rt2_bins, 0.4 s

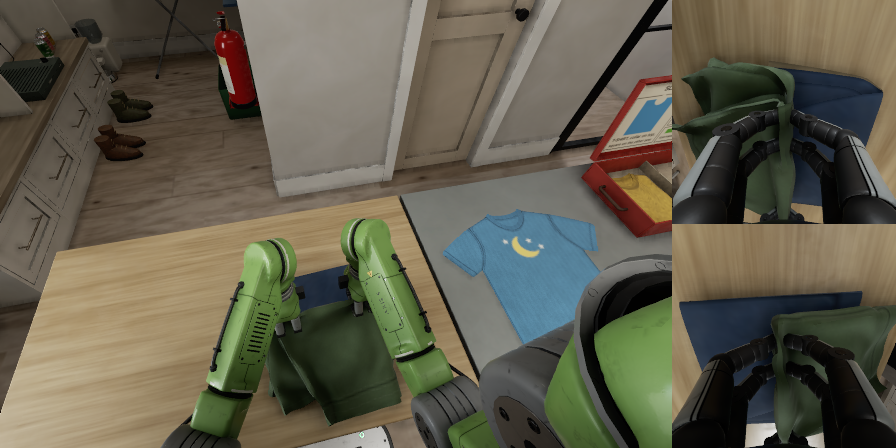R 384 -151 911, -8 0 -100, -100 -1 8, 2, tips 18 -11 144, 18 7 143, -18 7 143, -18 -9 144. L 382 25 911, -7 0 -100, 100 1 -7, 2, tips 18 10 144, 18 -8 143, -18 -7 143, -18 9 144. Base. Camera 103 -19 1654, 57 -15 -81, -25 -97 0

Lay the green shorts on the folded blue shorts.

0 150 127 124 127 143 129 255 128 128 128 128 128 128 128 128 128 128 128 128 150 127 124 128 144 129 255 128 128 128 128 128 128 128 128 128 128 128 128 128 128 128
